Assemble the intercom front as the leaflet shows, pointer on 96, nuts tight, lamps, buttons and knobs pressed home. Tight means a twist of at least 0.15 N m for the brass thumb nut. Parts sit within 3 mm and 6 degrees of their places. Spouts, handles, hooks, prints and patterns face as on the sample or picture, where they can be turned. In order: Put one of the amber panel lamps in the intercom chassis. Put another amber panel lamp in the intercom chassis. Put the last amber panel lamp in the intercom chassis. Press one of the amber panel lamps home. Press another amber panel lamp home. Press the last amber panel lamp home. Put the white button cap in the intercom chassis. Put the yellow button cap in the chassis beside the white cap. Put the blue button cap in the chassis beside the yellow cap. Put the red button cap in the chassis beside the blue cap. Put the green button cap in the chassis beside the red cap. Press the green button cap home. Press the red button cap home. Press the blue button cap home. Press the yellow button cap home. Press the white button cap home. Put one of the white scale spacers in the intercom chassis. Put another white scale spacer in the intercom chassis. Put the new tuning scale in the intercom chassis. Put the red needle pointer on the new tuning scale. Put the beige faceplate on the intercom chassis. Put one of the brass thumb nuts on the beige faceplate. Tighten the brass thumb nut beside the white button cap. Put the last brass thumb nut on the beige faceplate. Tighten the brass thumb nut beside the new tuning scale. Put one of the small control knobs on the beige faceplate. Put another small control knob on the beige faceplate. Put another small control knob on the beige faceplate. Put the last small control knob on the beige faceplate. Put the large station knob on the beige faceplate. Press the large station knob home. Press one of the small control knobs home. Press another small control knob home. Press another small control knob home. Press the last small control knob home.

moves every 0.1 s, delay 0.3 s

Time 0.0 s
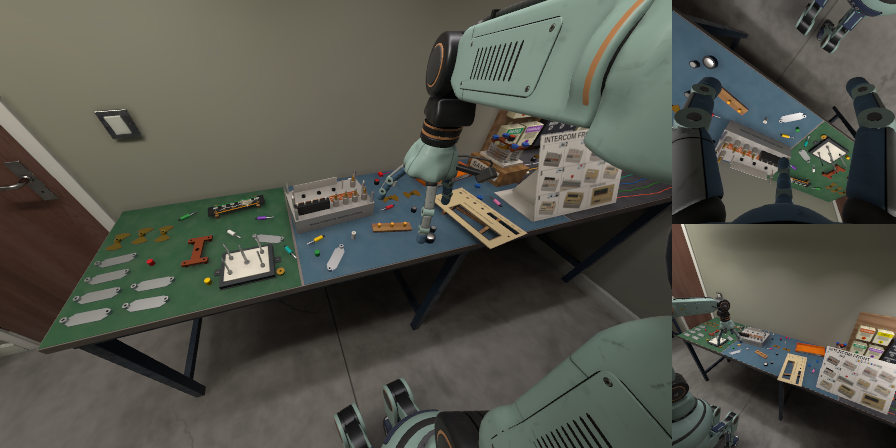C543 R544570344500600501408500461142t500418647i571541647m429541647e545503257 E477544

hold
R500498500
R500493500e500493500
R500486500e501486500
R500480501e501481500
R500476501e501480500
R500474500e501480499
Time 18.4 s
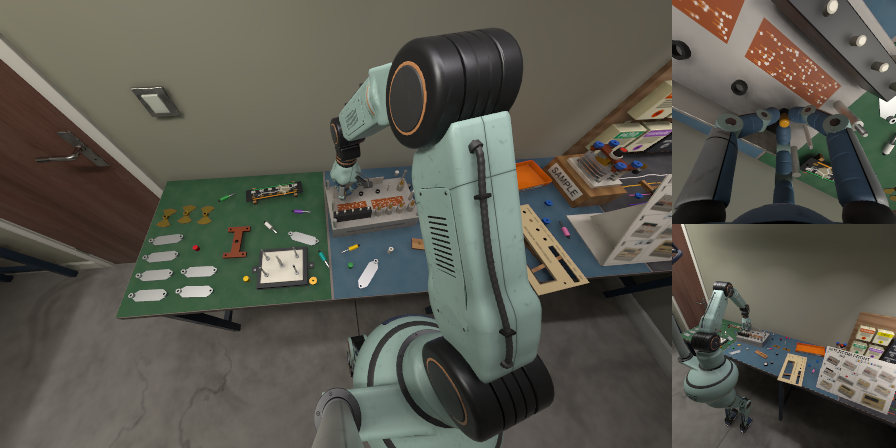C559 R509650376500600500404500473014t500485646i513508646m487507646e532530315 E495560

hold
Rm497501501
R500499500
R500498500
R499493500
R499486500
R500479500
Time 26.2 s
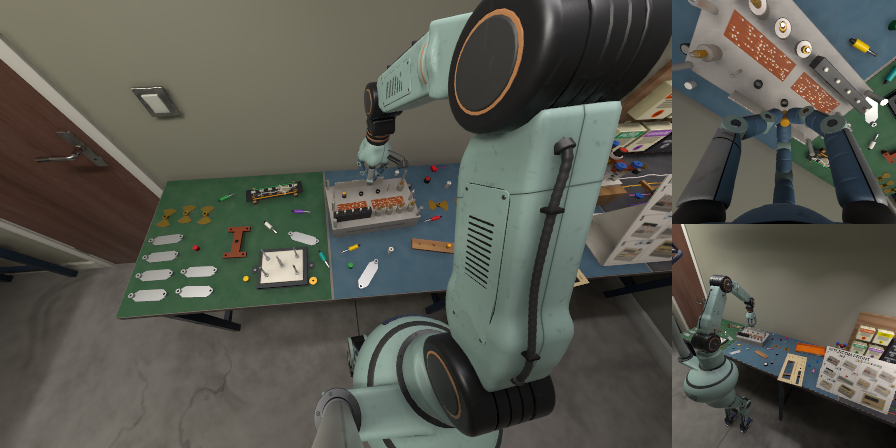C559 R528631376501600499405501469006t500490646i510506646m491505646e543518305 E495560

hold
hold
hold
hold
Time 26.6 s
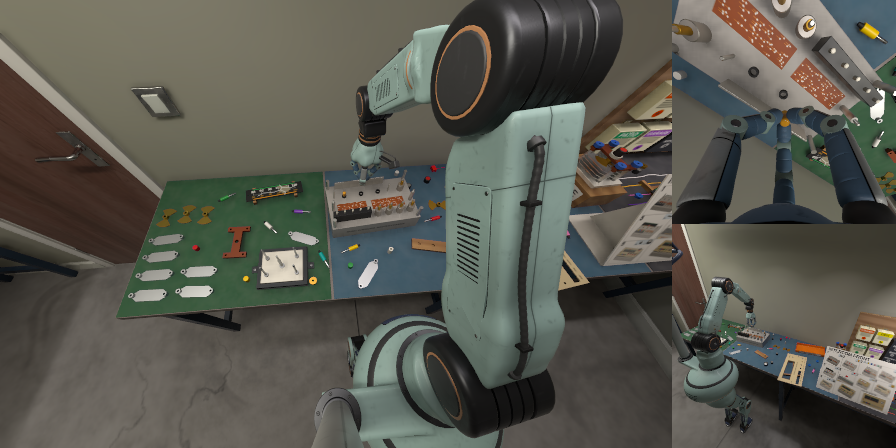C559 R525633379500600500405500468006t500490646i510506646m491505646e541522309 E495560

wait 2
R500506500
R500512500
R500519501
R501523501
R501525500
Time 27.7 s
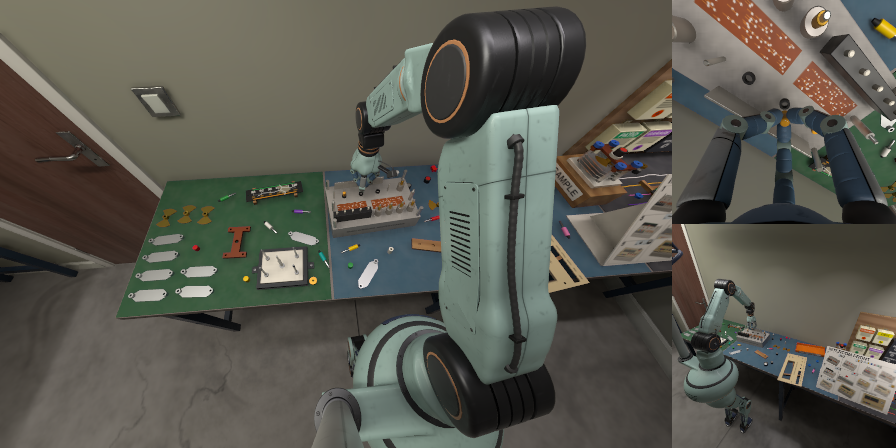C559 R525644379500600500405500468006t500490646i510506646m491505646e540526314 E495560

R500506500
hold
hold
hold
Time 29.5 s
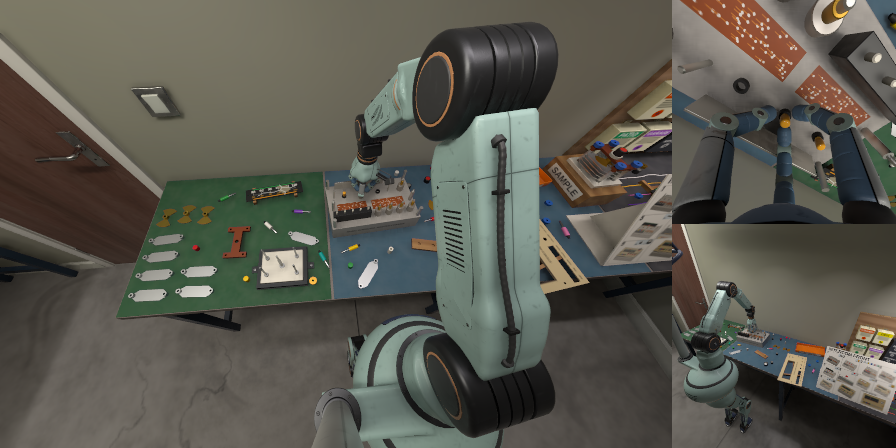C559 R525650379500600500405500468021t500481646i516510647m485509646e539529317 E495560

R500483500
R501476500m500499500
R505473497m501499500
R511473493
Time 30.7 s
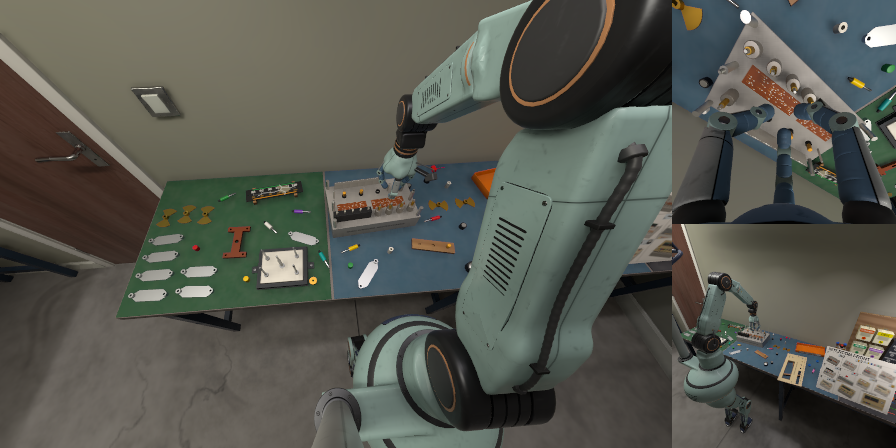C559 R549631364499600500406499466028t500479647i519511647m481511647e550513299 E495560

R552517468
R550525469500499499500
R547531471499498499500
R541534474
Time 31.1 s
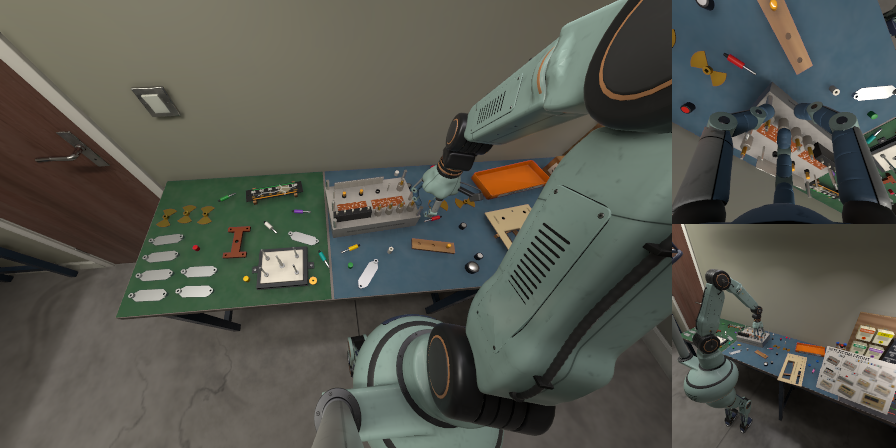C559 R573634349499600500407499464028t500479647i519511647m481511647e560508291 E495560

R533533479500499499500
R523528486
R514521491
R506513496
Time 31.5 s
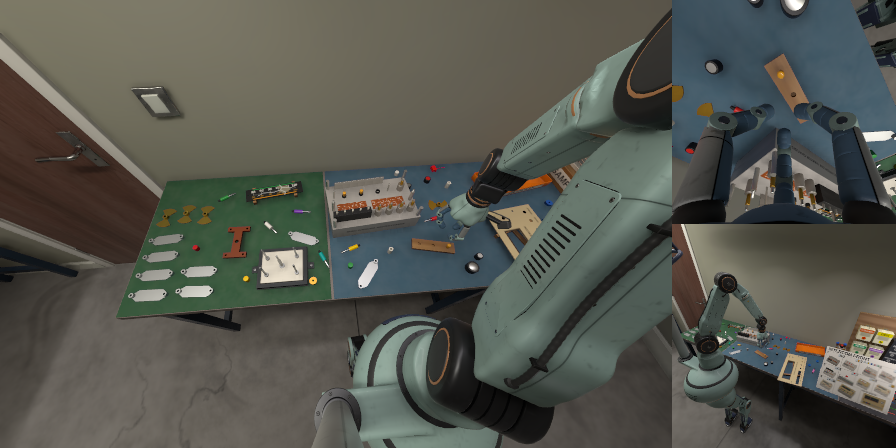C559 R592647336499600500408499462028t500478647i519511647m481511647e570511293 E495560

R501507499
hold
hold
hold
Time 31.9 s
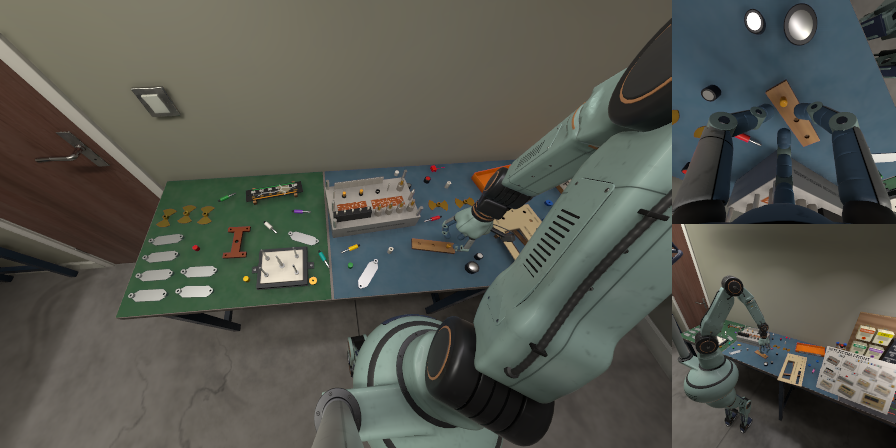C559 R598655333500600500408500461028t500478647i519511647m481511647e576516298 E495560

hold
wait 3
R501504500t500504499i496498499m504498499
R501508500t500507497i492496496m508495496
R501514500t500503499i497498499m503498499
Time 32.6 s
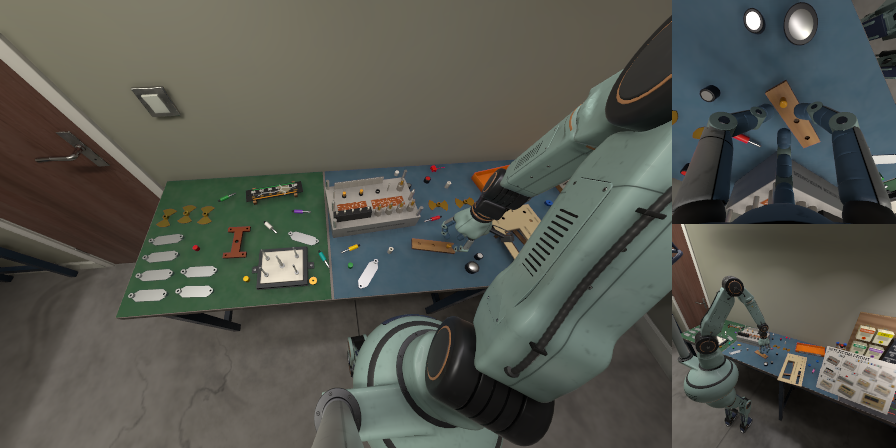C559 R597655333500600500408500461028t500478647i519511647m481511647e576516299 E495560

R501518500t500498501i501501501m499500501
R500517500
R500514499m498501501
R500510499
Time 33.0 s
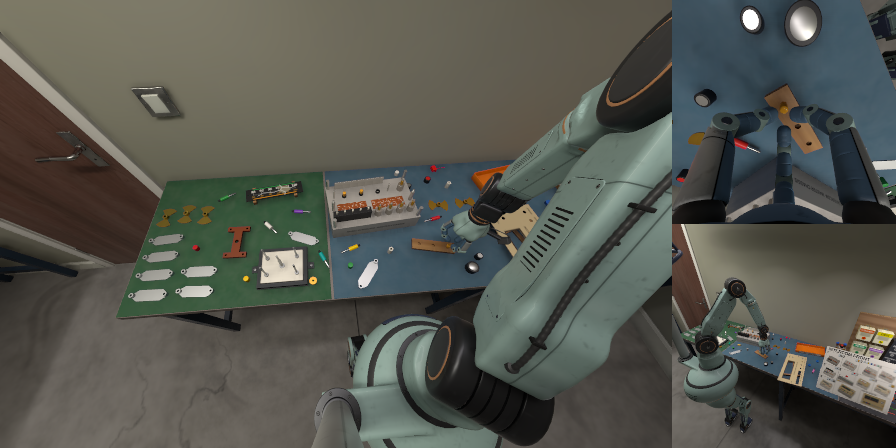C559 R598660333500600500408500461017t500483645i514508645m486508645e578518301 E495560

R500506500
R500503500
hold
hold
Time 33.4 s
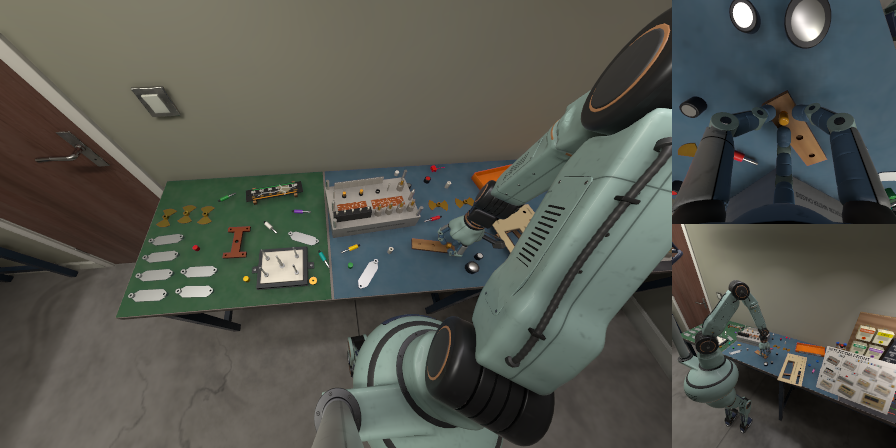C559 R598665333500600500408500462023t500480647i517510647m483510646e580522305 E495560

Rt500506500i496498500m504498500
hold
Rt500506500i496497500m504498500
Rt500505500i495497500m504497500
Rm504497500
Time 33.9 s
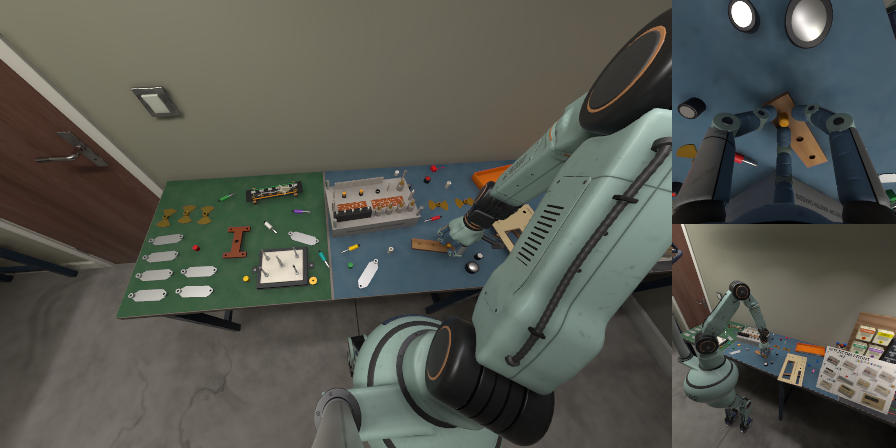C559 R598666333500600500408500461019t500483647i515509647m485509647e580523306 E495560

Rt500503499i497498499m503498499
Rt500508496i491495495m509495495
Rt500512493i485492490m515492490
hold
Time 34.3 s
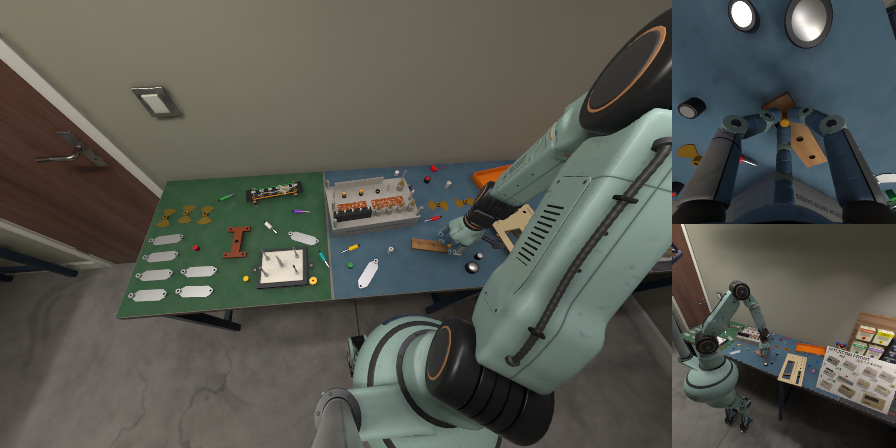C559 R598666333500600500408500461009t500488647i511506647m488507647e580523306 E495560

Rt500512493i485491490m515491490
Rt500512493i484491490m516490490
hold
hold
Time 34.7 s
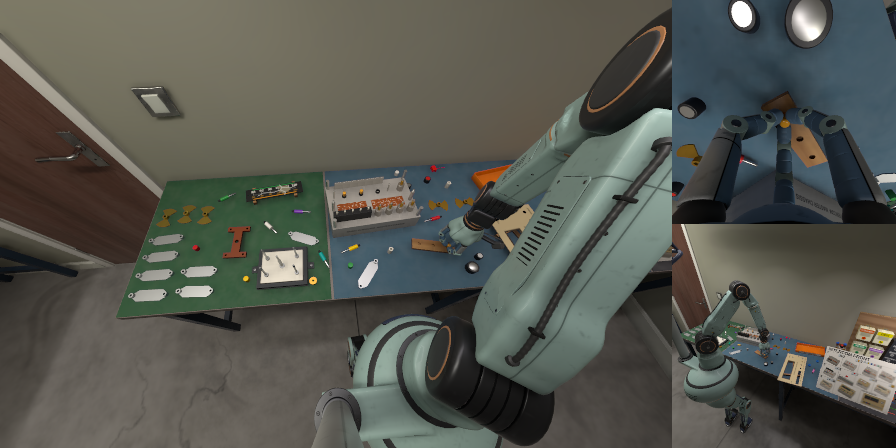C559 R598666333500600500408500461006t500490646i510505646m490506646e580523306 E495560

hold
R500498500
R499493500
R498487501
R494477505500499500500
R489468510
R481459517500498500500
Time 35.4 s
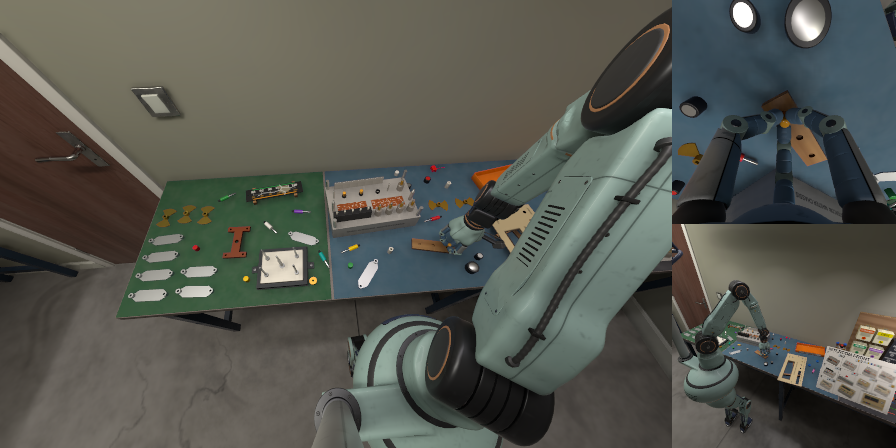C559 R598665333500600500408500461006t500490646i510505646m490506646e580522305 E495560

R473454523499497501500
R468453527499497501500
R465457530500497500500
R460466534500496500500
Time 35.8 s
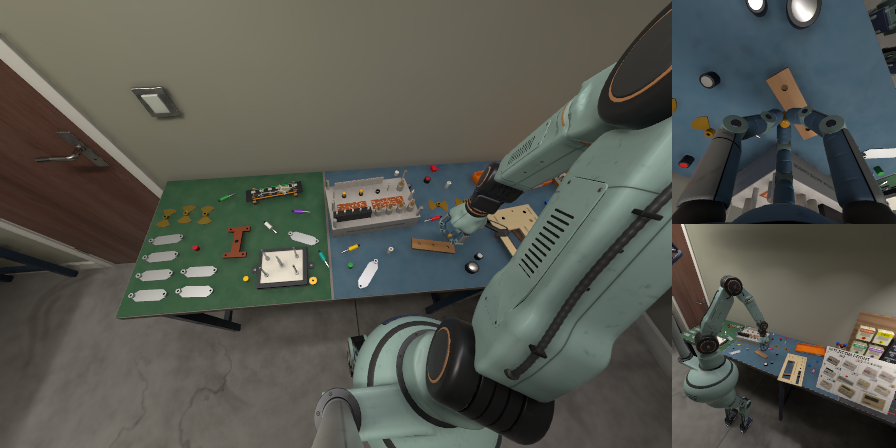C559 R593651337501600500408501460006t500490646i510505646m490506646e572514297 E495560

R455476537500496501500
R452488541500496501500
R450498543500495501500
R449505543500495501500
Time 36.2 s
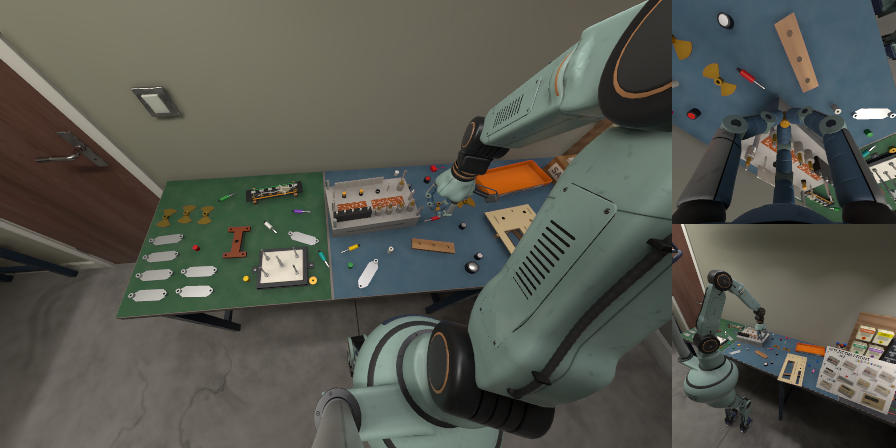C559 R577632351501600500411501455006t500490646i510505646m490506646e562509291 E495560

R450507541500495501500
R459508534501496501500
R469510525501497501500
R481509515
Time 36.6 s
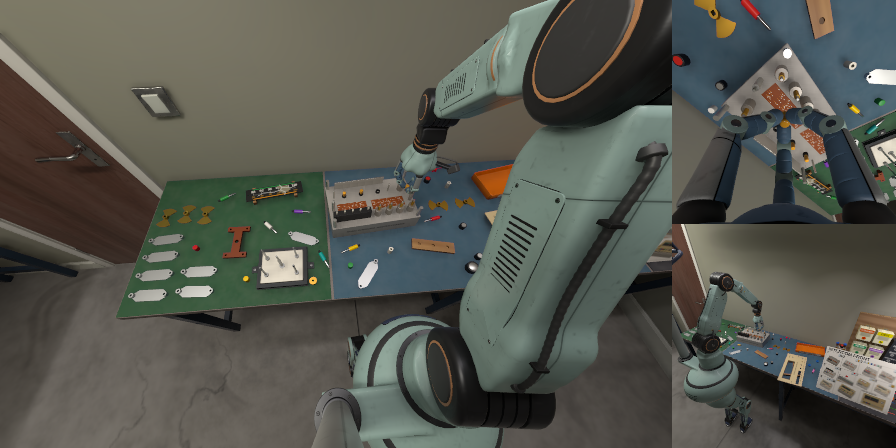C559 R555629369501600499414500449006t500490646i510505646m490506646e554514301 E495560

R491507508
hold
hold
R500500500
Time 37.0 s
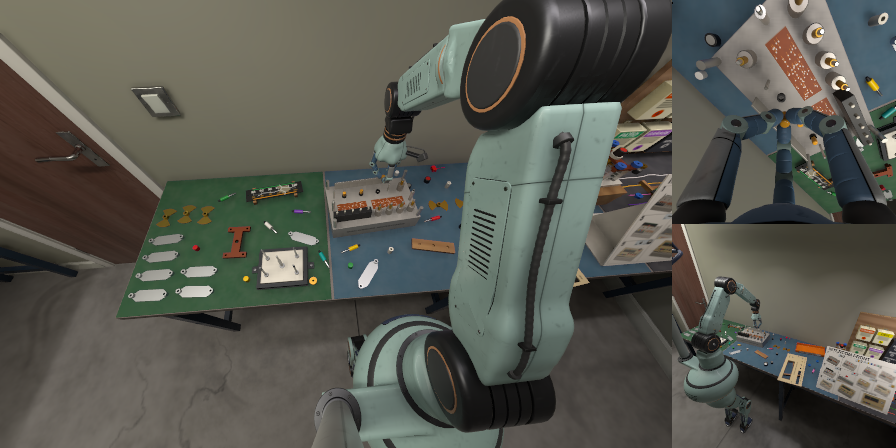C559 R541633380500600499417500445006t500490646i510505646m490506646e548521309 E495560

hold
hold
hold
hold
R500505500
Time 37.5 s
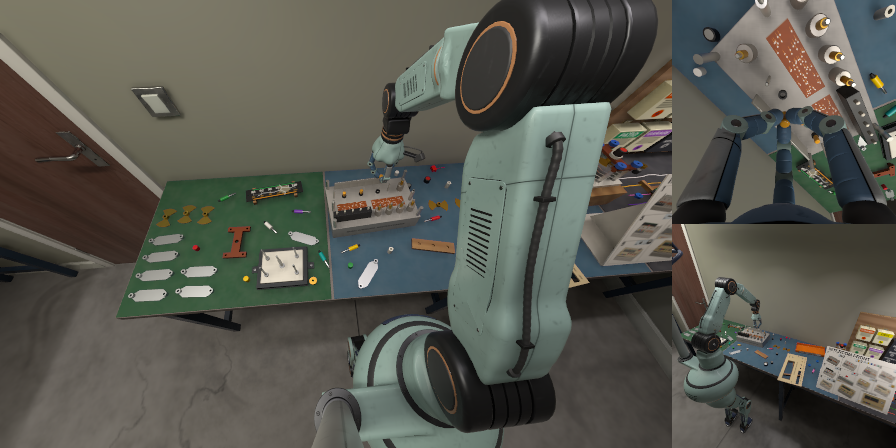C559 R540634381500600500416500445006t500490646i510505646m490506646e548522310 E495560

R501511501
R501519501
R501524500
R500524500
R500521500
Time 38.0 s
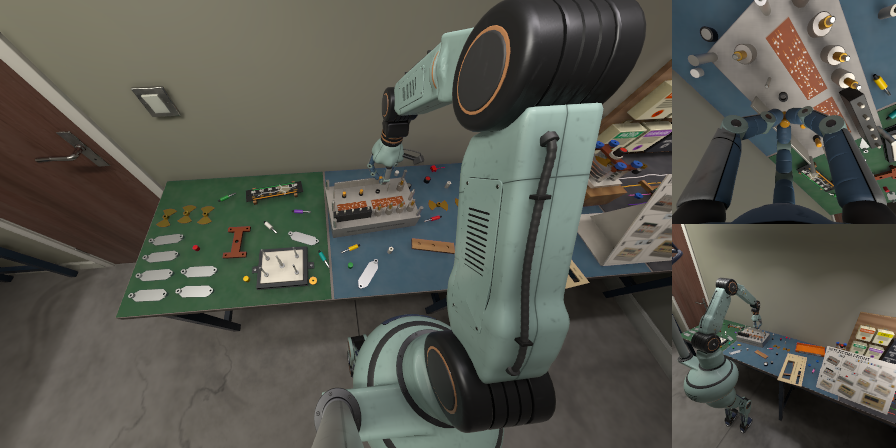C559 R540637381500600500416500445006t500490646i510505646m490506646e548523312 E495560

R500517500
R500512500
R500508500
R500505500
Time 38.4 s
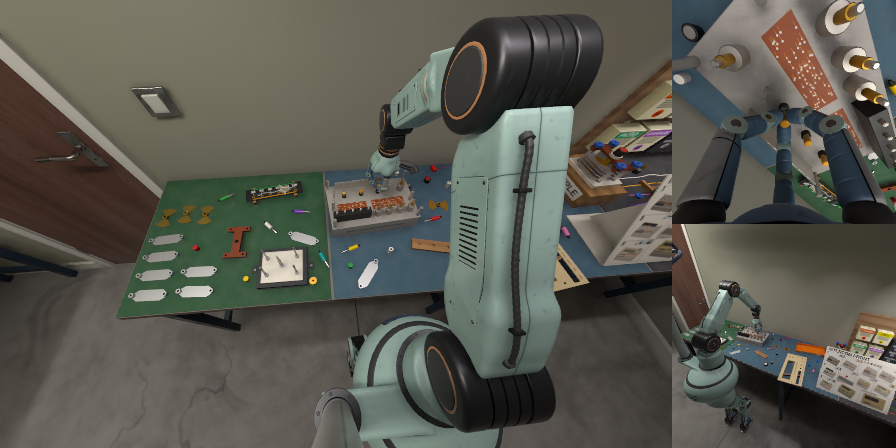C559 R540646381500600499416499445006t500490646i510505646m490506646e547527316 E495560

hold
hold
Rt500509496i488494493m513492492
Rt500503499i496498498m504497498
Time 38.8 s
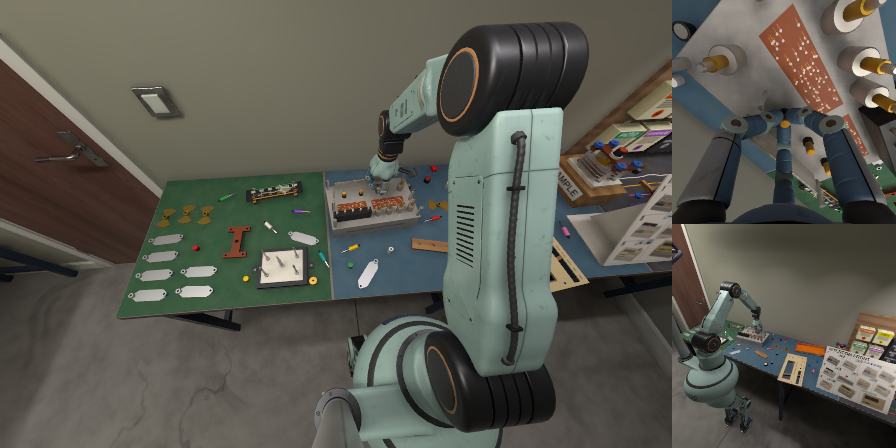C559 R540650381500600500416500445006t500490646i510505646m490506646e547529318 E495560

Rt500499500i501500500m499501500
Rt500497500i503502500m497502500
Rt500495500i504502500m496502500
Rt500493500i505503500m495503500
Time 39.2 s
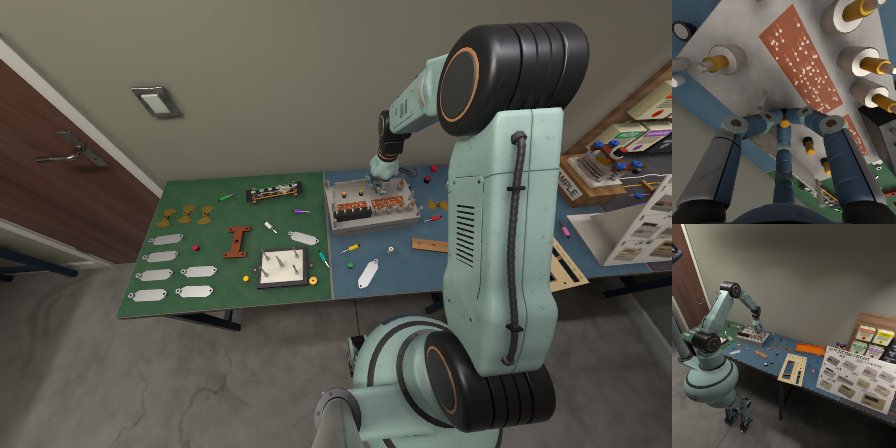C559 R540650381500600500416500445007t500490646i510505646m489506646e547529318 E495560

Rt500495500m497502500
hold
hold
hold
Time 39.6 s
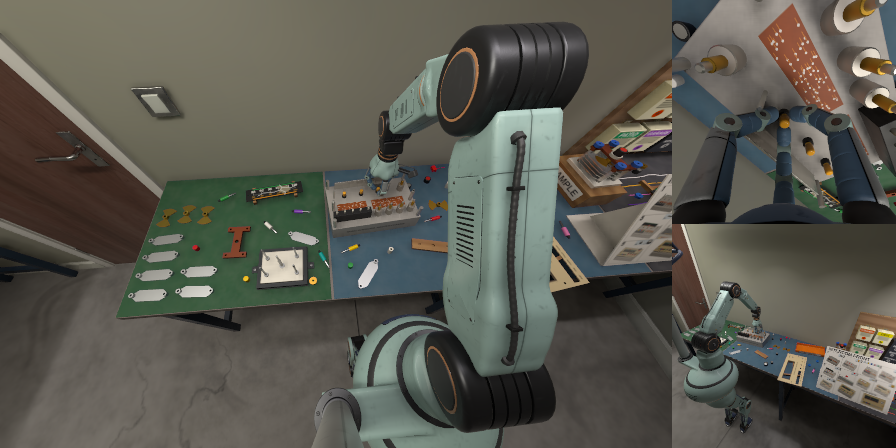C559 R540650381500600500416500445018t500483646i515508646m484509646e547529318 E495560

hold
R499499500
R499498500
R499494500
R500490500
R500487500
R500487500t500504500i496498500m503498500
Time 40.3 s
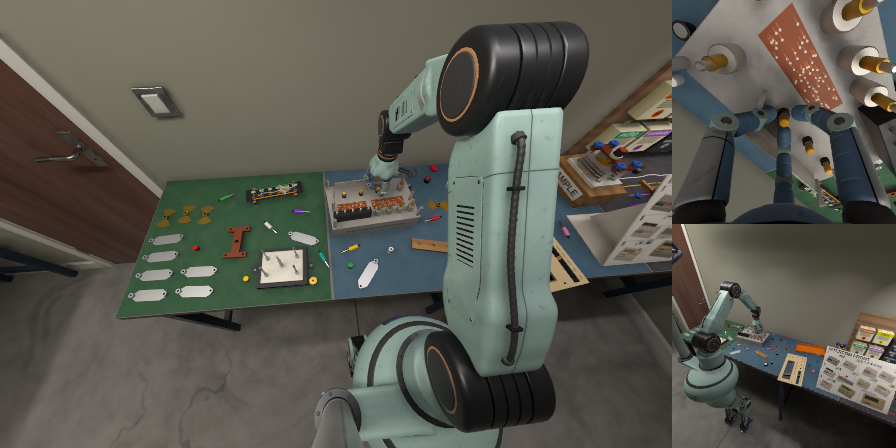C559 R540650381500600500416500445021t500482646i516509646m484509646e547529318 E495560

R500491500
R500496500t500504500m503498500
Rt500504500i496498500m503498500
Rt500504500i496498500m503498500
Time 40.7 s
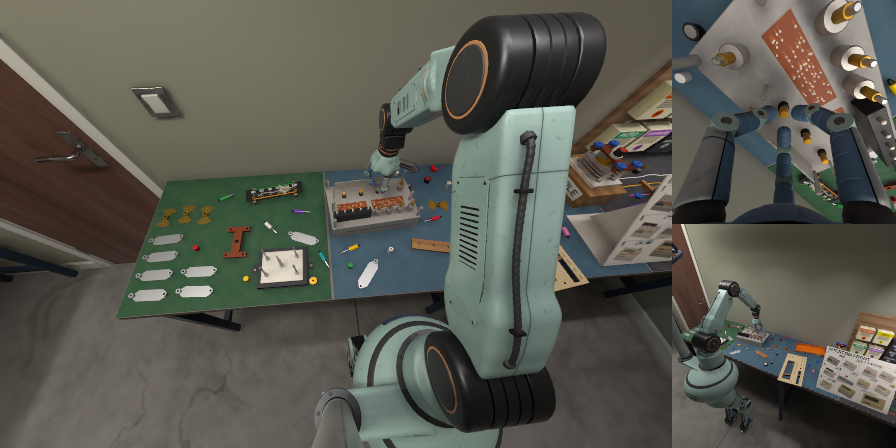C559 R540645381500600500416500445020t500483646i516509646m484509646e547527315 E495560

R500501500t500504500i496498500m504498500
R500502500t500504500i496498500m504498500
R500506500t500504500i496498500m504498500
R500511500t500504500i496498500m504498500
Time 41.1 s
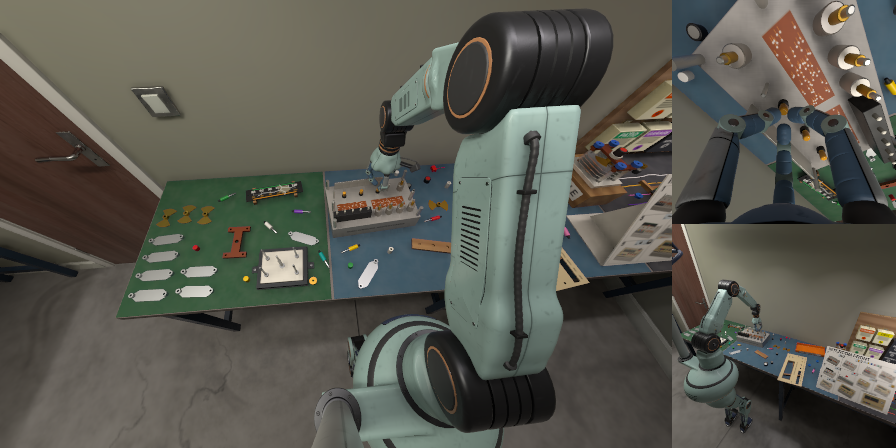C559 R540644381500600500416500445010t500488646i511506646m488507646e547526315 E495560

R500515500t500504500i496497500m504498500
R500516500m504497500
R500514499t500502499i496497498m503498498
R500511499t500505497i492495495m507496495
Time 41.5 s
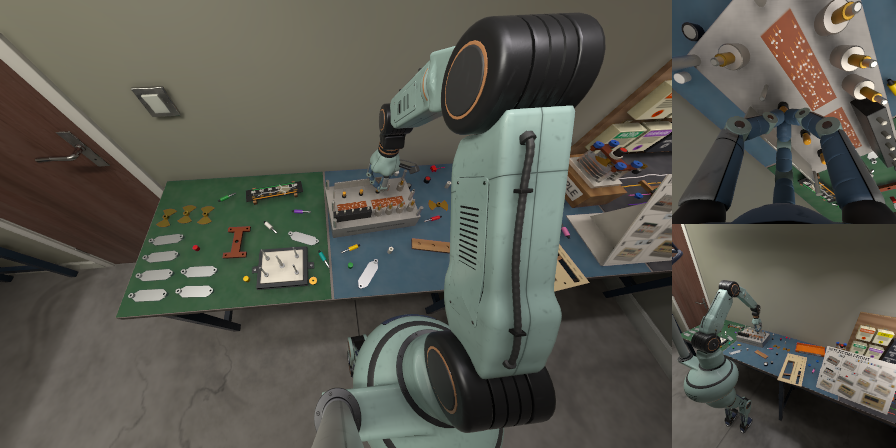C559 R540647381500600500416500445001t500492647i507505647m492505647e547527316 E495560

R499501499
R499491499i493495496
R495488499
R489490498t500506497i492495495m507496496
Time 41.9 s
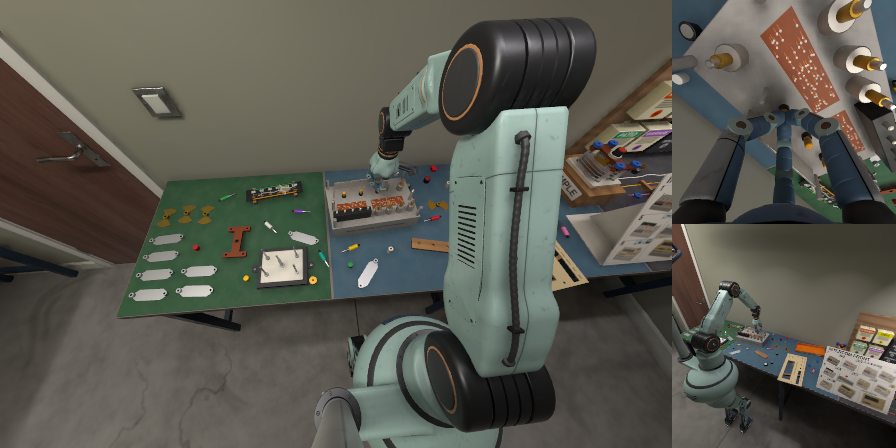C559 R540648382500600500416500445000t500493646i506505647m493504646e547528317 E495560

R478495497
R469499495
R470501495
R477503496
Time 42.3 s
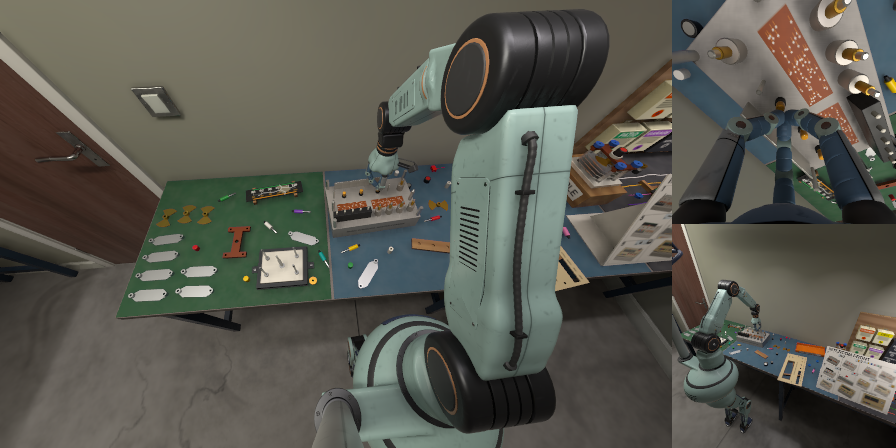C559 R538644381500600500416500445000t500493646i506504646m493504646e546526315 E495560

R488507498500500500500
R496512499t500503498i495497497m504497498
R500515500t500503499i496497498m503498499
R501515500
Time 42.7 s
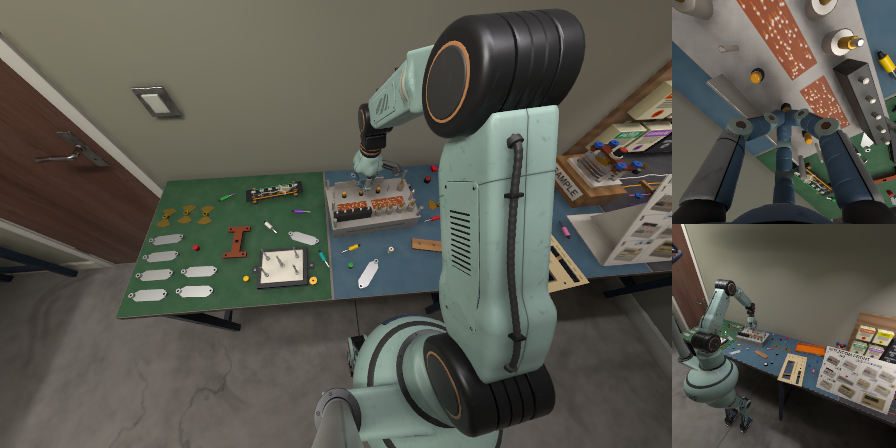C559 R526644379500600500416500445000t500493646i506504646m493504646e541526314 E495560

R500515499t500504498i493495496m507496496
R500512499
R500502499
R499491499
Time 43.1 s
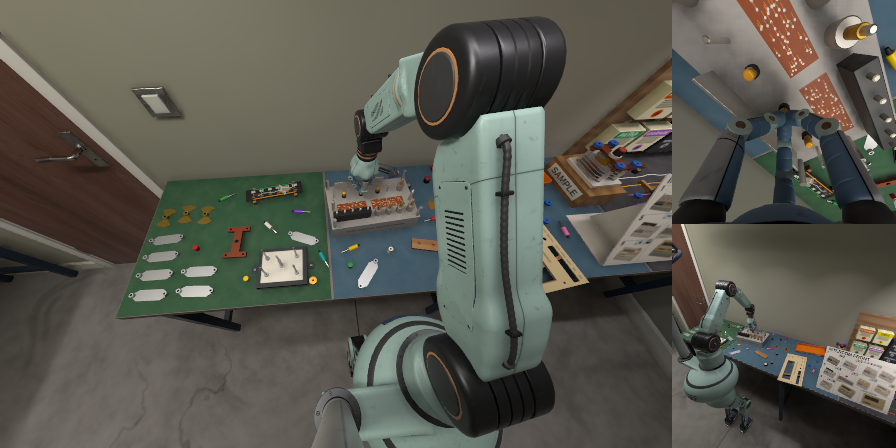C559 R524648379500600501416500445000t500495645i506505646m493505646e539528316 E495560

R496488499
R490490498t500505498i493495496m507496496
R478496497t500506497i492495495
R468499495m508496496
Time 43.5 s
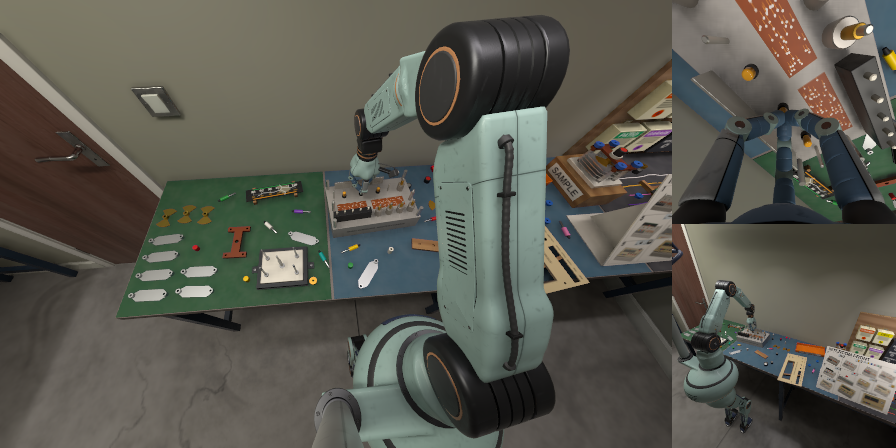C559 R524647378500600500416500445000t500494646i506505646m493504646e540527314 E495560

R470501495
R478503496
R488507497
R496512499t500503499i496497498m503498498
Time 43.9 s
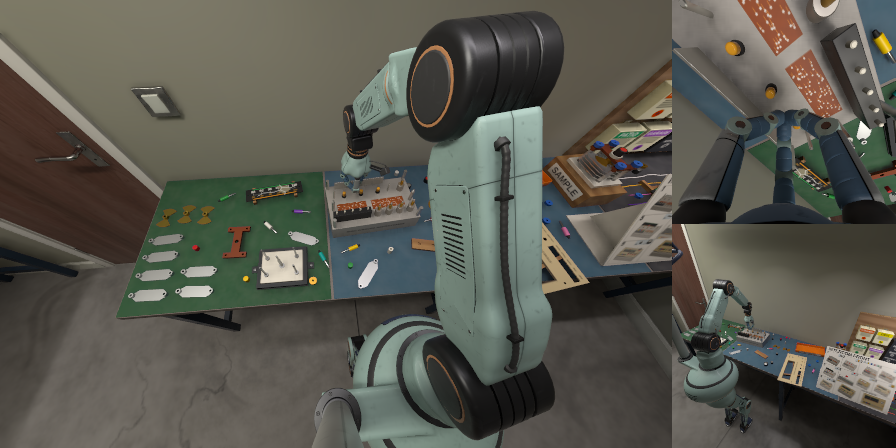C559 R515643377500600500416500445000t500493646i506504646m493504646e536526313 E495560

R500515500
R501516500
R500514499t500505498i493495496m507496496
Rt500504499
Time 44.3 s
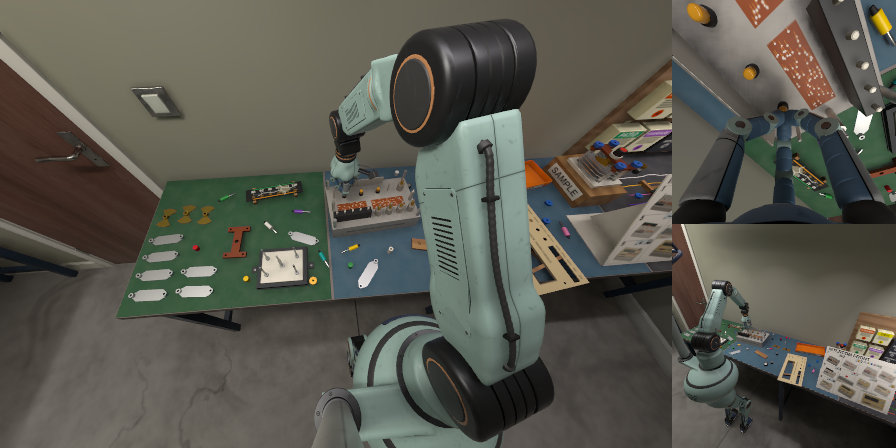C559 R509646376500600500416500445000t500493646i506504646m493504646e532528314 E495560

hold
hold
R499510499
R499506499
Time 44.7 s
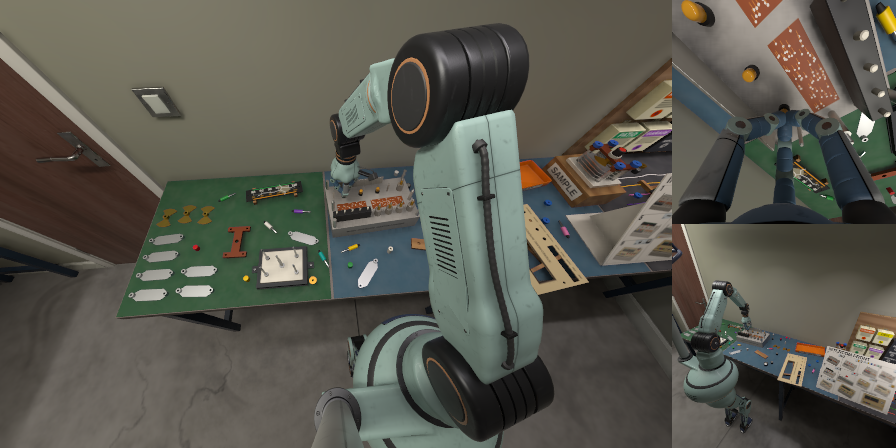C559 R509648377500600501416500445000t500495645i506505646m493505646e532529315 E495560

R500499499
R500490500
R502479501
R506471503t500505497
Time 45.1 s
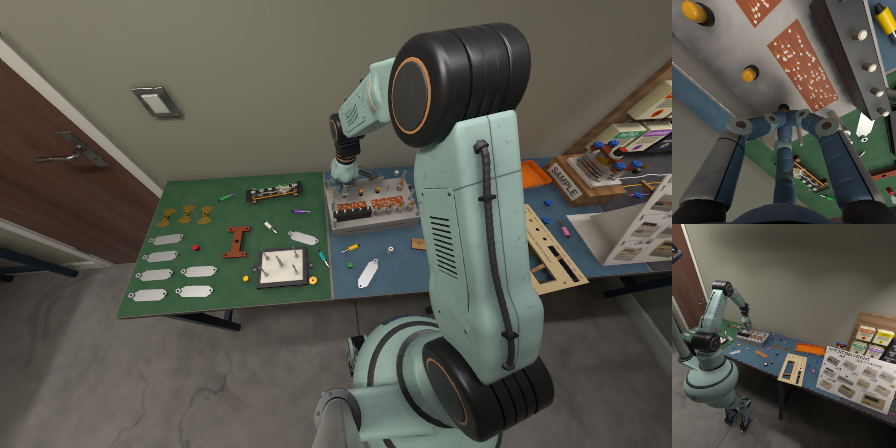C559 R509647376500600500416500445000t500495645i506505646m493505646e532529314 E495560

R515472510501499500500t500500498i497497497m502498498
R527478517501498500500t500491500i506503499m494503500
R540485524500497500500t500486501i512506500m489506501
R551491531501497500500t500487501i512507501m489507501
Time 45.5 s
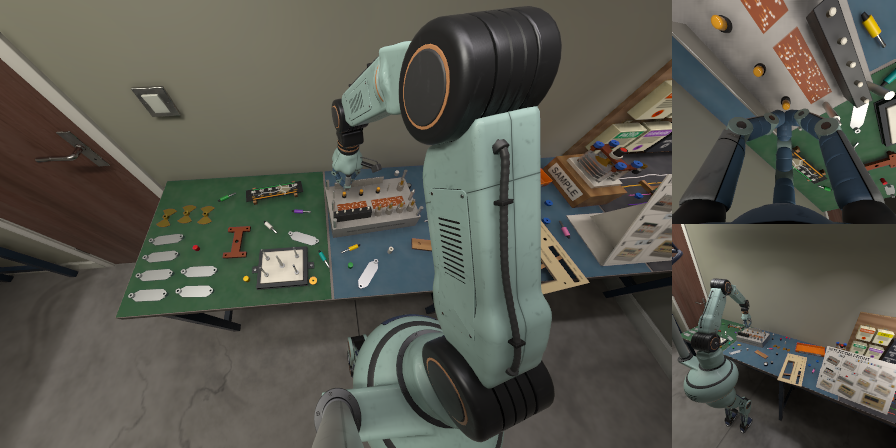C559 R511638377500600500417500445000t500494646i506505647m493504646e534525311 E495560

R557497535501497500500
R559500536501496500500
R559502536502496500500
R559503535502497500500
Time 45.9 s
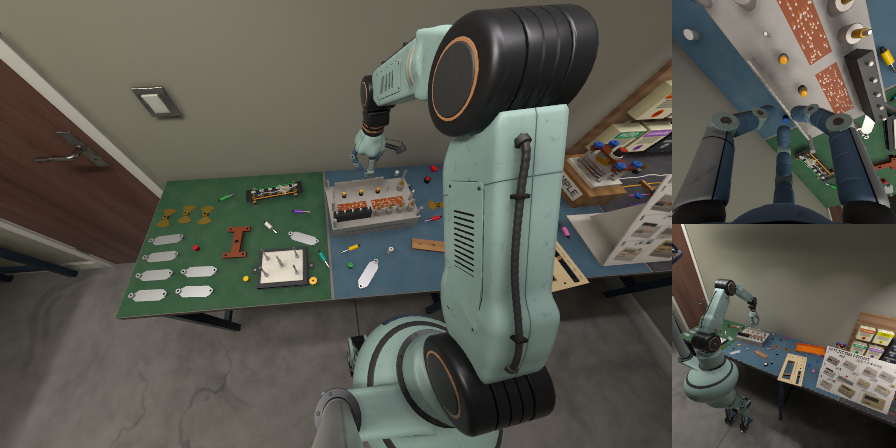C559 R530631389499600502419500441023t500480647i517510646m483510646e542525313 E495560

R554511532502497500500
R547522528502497500500
R537534523
R528543517501499499500
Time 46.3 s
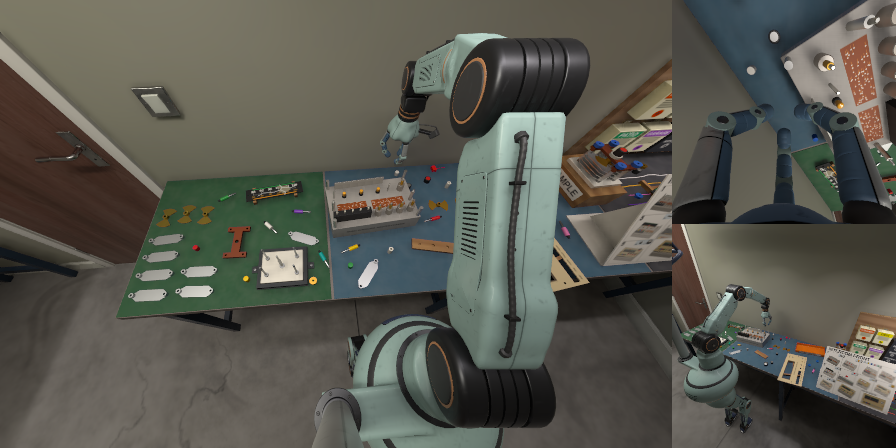C559 R556632404499600503422501437028t500478647i519511647m481511647e554534322 E495560

R518543511501499499500
R510536507
R505524503
R502513501501500500500
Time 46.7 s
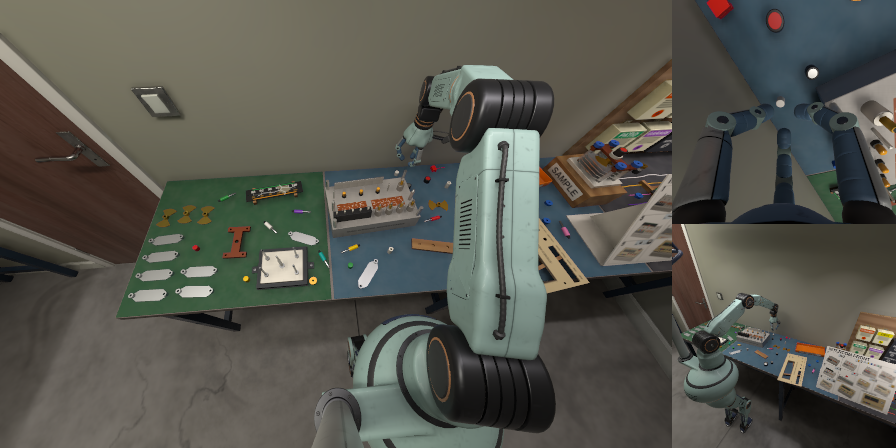C559 R572648413499600504424502435028t500478647i519511647m481511647e562549331 E495560

R500505500
hold
hold
hold
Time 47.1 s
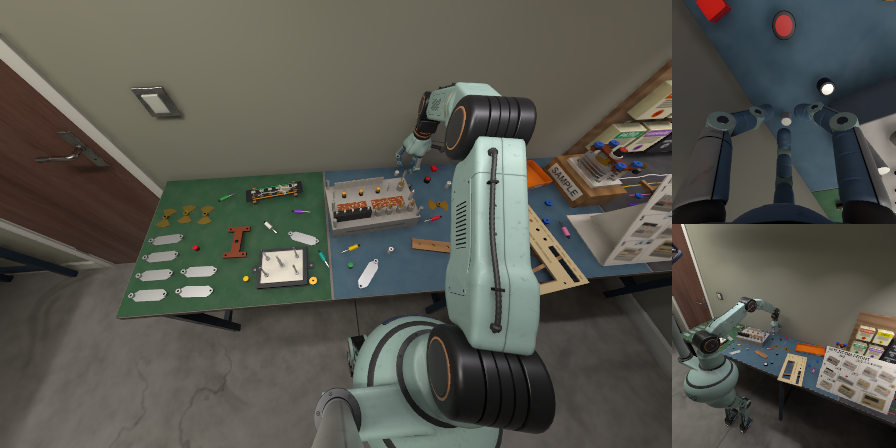C559 R574657415499600505424502435028t500478647i519511647m481511647e564557335 E495560

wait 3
R494501501
R489501502
R485502504
R484504504
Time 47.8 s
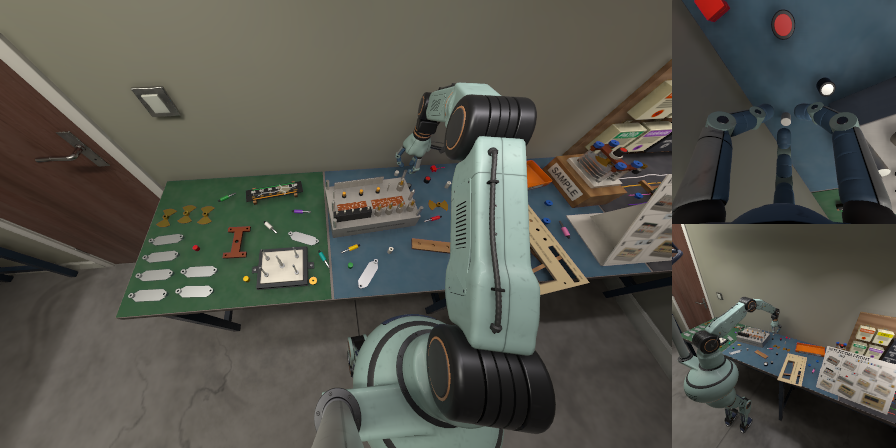C559 R573657415499600505424502435028t500478647i519511647m481511647e564557334 E495560

R488505502
R493504501
hold
R499500501
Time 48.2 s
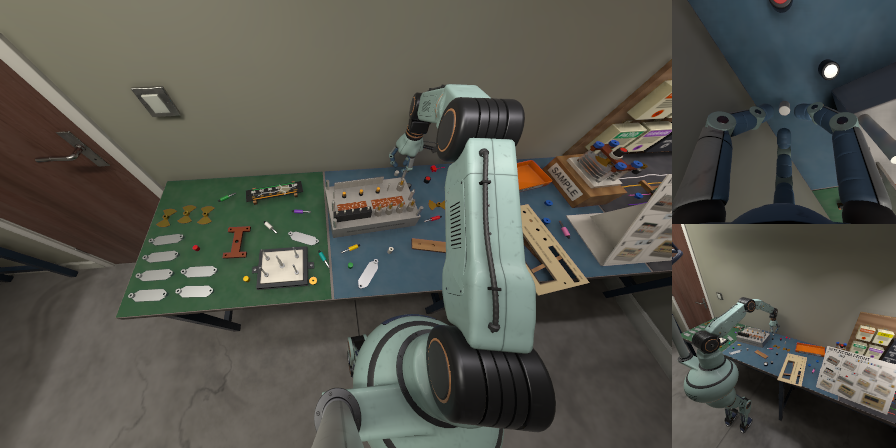C559 R567658416499600505424502434028t500478647i519511647m481511647e561558335 E495560

hold
hold
hold
hold
